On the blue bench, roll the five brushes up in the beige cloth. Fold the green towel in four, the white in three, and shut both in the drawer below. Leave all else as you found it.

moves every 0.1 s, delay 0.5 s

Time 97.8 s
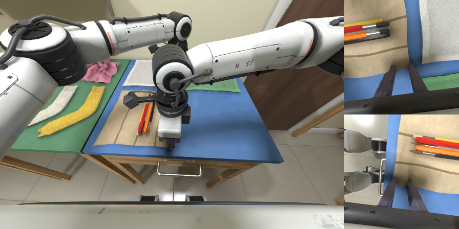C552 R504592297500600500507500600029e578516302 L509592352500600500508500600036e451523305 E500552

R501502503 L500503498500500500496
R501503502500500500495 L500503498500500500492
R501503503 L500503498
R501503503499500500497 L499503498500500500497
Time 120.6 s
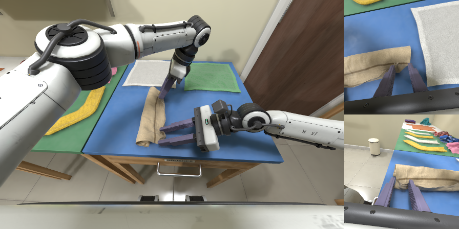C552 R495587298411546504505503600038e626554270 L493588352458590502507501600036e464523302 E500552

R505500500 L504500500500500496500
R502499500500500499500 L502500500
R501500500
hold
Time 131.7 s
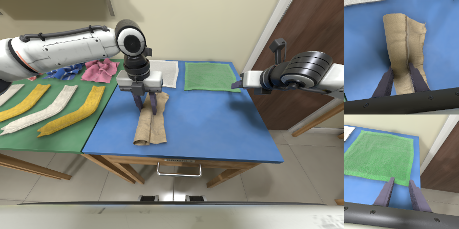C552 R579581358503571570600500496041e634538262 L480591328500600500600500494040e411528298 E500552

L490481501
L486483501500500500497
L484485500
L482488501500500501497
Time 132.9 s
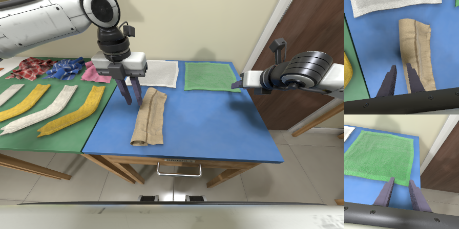C552 R579581358503571570600500496041e634538262 L470578328500600500600500494029e404522293 E500552

hold
L500500500500500500497
hold
L500500500500500500497
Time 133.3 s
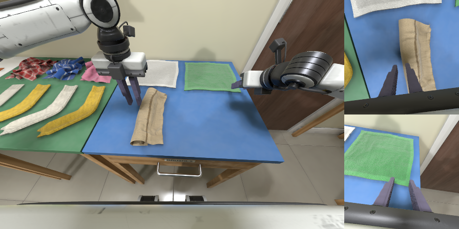C552 R579581358503571570600500496041e634538262 L470578328500600500600500494023e404522293 E500552

hold
L500500500500500500497
hold
L500500500500500500497
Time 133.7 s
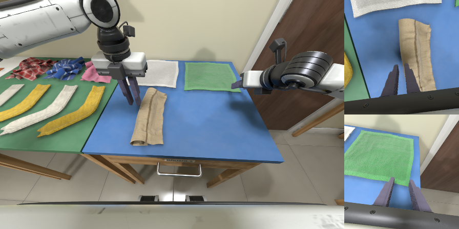C552 R579581358503571570600500496041e634538262 L470578328500600500600500494017e404522293 E500552

hold
L500500500500500500539
L503500500
L506501499500500500540
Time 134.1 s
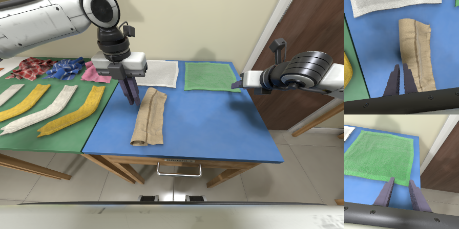C552 R579581358503571570600500496041e634538262 L470578328500600500600500494011e404522293 E500552

L510502498500500500540
L513503498500500500540
L514505499500500500540
L513508499500500500540
L509511500500500500520
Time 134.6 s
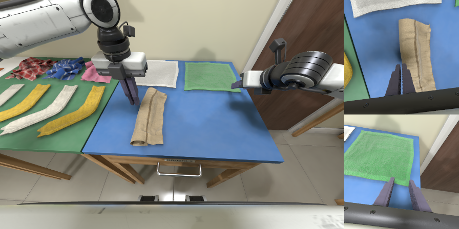C552 R579581358503571570600500496041e634538262 L471578328500600500600500494005e405522294 E500552

L505514500
L502515500
L500515500
L500514500
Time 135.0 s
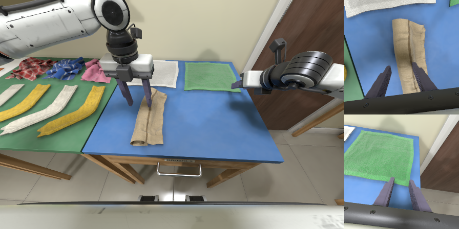C552 R579581358503571570600500496041e634538262 L476579327500600500600500494080e409522296 E500552

L500513500
L500511500
L500508500
L500505500
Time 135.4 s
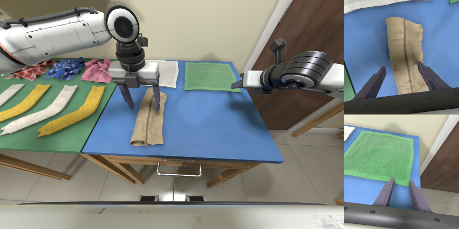C552 R579581358503571570600500496041e634538262 L478585327500600500600500494090e410525297 E500552

hold
hold
L500499500500500500492
hold
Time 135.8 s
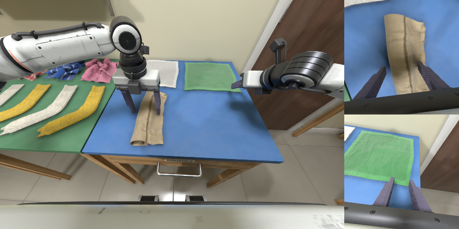C552 R579581358503571570600500496041e634538262 L478591327500600500600500494090e410528297 E500552

L500500500
hold
hold
hold
L500500500500500500491
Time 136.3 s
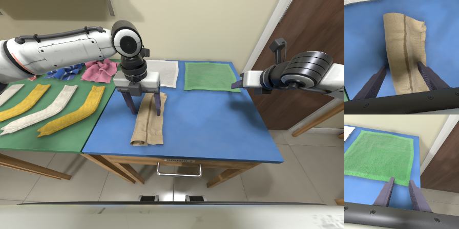C552 R579581358503571570600500496041e634538262 L478591327500600500600500494090e410528297 E500552

hold
L500500500500500500491
hold
hold
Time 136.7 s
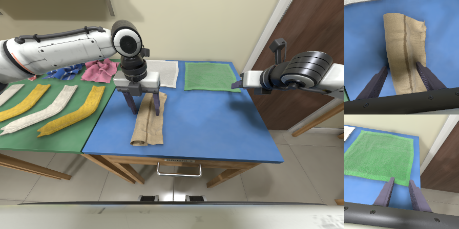C552 R579581358503571570600500496041e634538262 L478591327500600500600500494082e410528297 E500552

hold
L500500500500500500490
hold
L500500500500500500490
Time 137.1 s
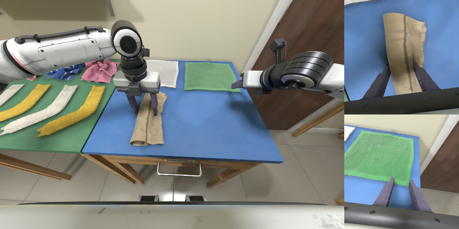C552 R579581358503571570600500496041e634538262 L478591327500600500600500494064e410528297 E500552

L500500500500500500490
L499501500500500500490
hold
hold
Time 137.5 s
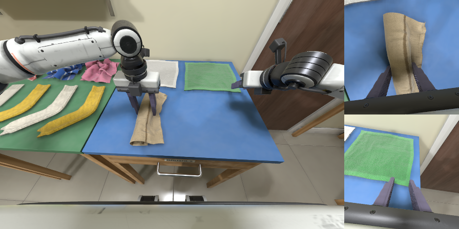C552 R579581358503571570600500496041e634538262 L478591327500600500600500494054e410528297 E500552

hold
hold
hold
hold
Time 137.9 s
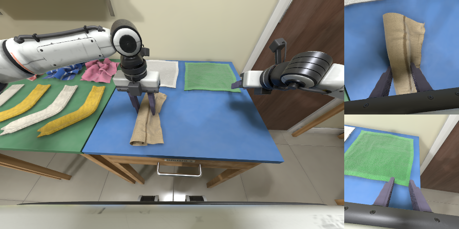C552 R579581358503571571600500496041e634538262 L478591327500600500600500494047e409528297 E500552

hold
hold
hold
hold
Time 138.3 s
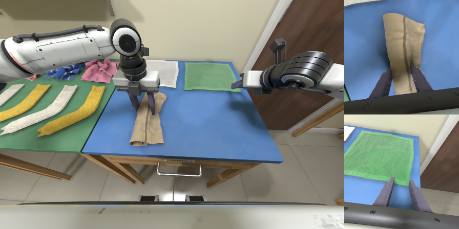C552 R579581358503571570600500496041e634538262 L478591327500600501600500494047e409528297 E500552

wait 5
L500502499
L500501499
L500500500499500500500
L500500500
L500500500
L500499500
L500498500
L500498500
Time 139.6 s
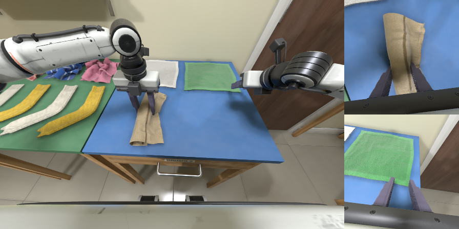C552 R579581358503571570600500496041e634538262 L478591327500600500600500494047e409528297 E500552

L500498500500500500490
L500498500
L500498500
L501498500
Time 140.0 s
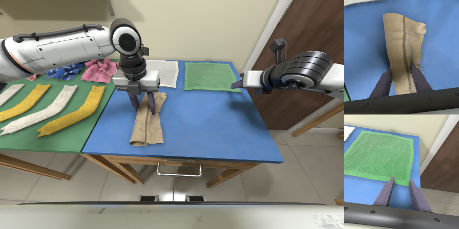C552 R579581358503571570600500496041e634538262 L478590327500600500600500494047e409528297 E500552

L501498500
L500498500
hold
hold
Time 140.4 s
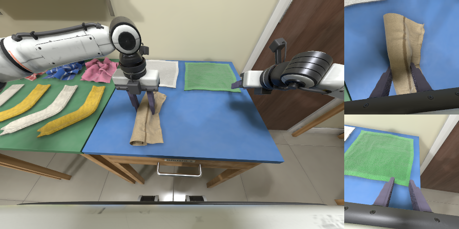C552 R579581358503571570600500496041e634538262 L478590327500600500600500494047e409527297 E500552

hold
L495499500
L490499500
L485499501e489498494
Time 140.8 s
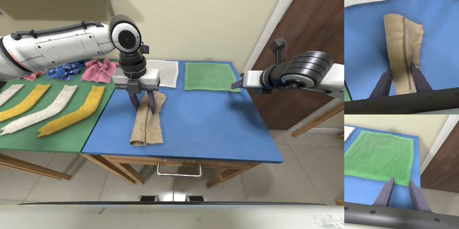C552 R579581358503571570600500496041e634538262 L478589327500600500600500494046e410527297 E500552

L482500501e486498492
L481499501e485498491
L480498501
L480498501
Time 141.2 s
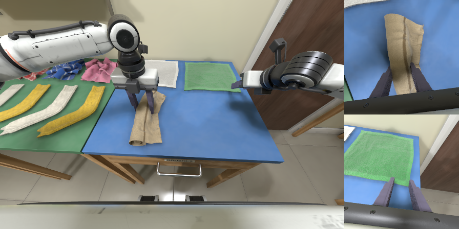C552 R579581358503571570600500496041e634538262 L476589327500600500600500494046e408527296 E500552

L480498501
L480498501
L481497501
L481497501
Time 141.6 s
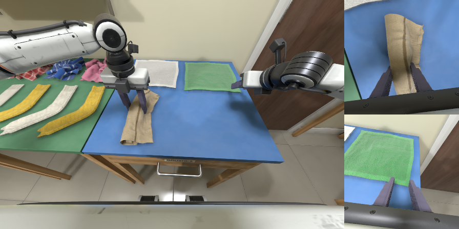C552 R579581358503571570600500496041e634538262 L468589328500600500600500494046e402527292 E500552

L481497501
L480496501
L481495501
L481494501
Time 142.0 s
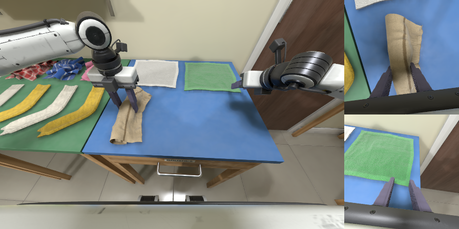C552 R579581358503571570600500496041e634538262 L459588328500600500600500494046e396527288 E500552

L481494500
L481494500
L482493501
L483491501
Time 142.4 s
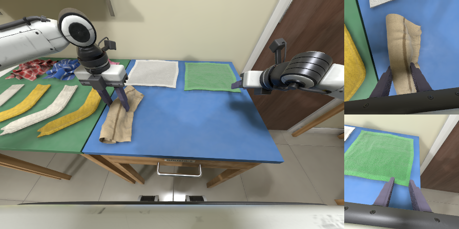C552 R579581358503571570600500496041e634538262 L451586328500600500600500493046e391527284 E500552

L484490501
L485489501e494493492
L488489501
L491491500
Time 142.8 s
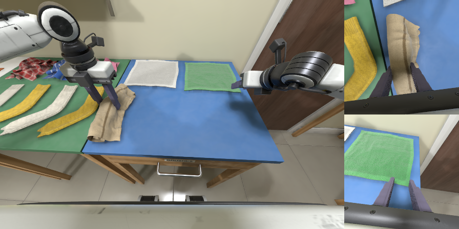C552 R579581358503571570600500496041e634538262 L443583329500600500600500494046e387527280 E500552

L494493500
L497496500
hold
hold
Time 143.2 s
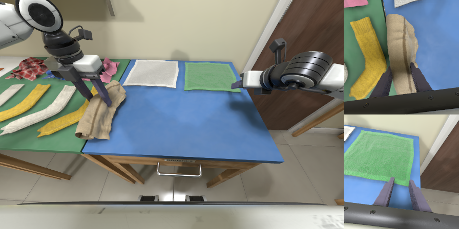C552 R579581358503571570600500496041e634538262 L436579329500600500600500494046e384524276 E500552

hold
hold
hold
hold
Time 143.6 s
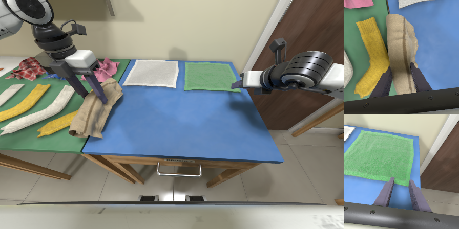C552 R579581358503571570600500496041e634538262 L435577329500600499600500494046e384524276 E500552

L499499500500500503500
L498498500501500506500
L498498500501500508500
L497497500501500510500
L497497501500500511500e511489510
L497498500500499512500e512484509
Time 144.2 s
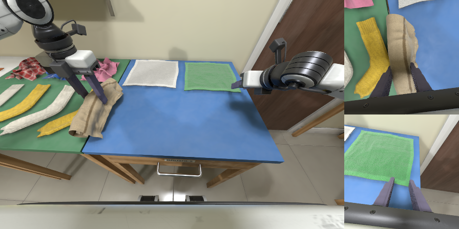C552 R579581358503571570600500496041e634538262 L434577329498600500600502494046e384524276 E500552

L497498500501499512500e512483508
L497498500501500511500e512483507
L497498500501500511500e514481507
L497498500501500511500e515482507
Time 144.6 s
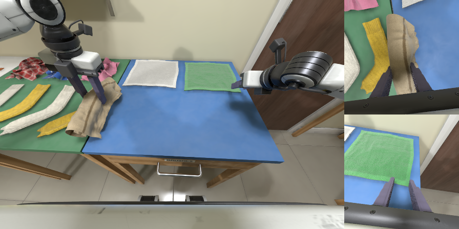C552 R579581358503571570600500496041e634538262 L433576329484599501599516494046e388521280 E500552

L497498500500500511500e516482507
L497499500500500511500e518482507
L498499500501500511500e519483507
L498499500501500511500e520484507
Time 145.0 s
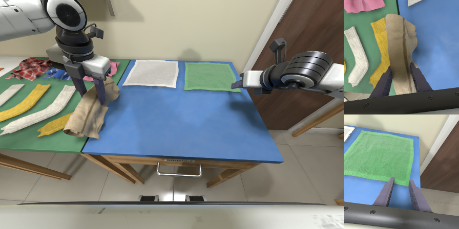C552 R579581358503571570600500496041e634538262 L432575329467594502594533495046e394513283 E500552

L498499500500500510500e520486507
L498499500500500509500
L499499500500500507500e514492504
L499500500500500505500
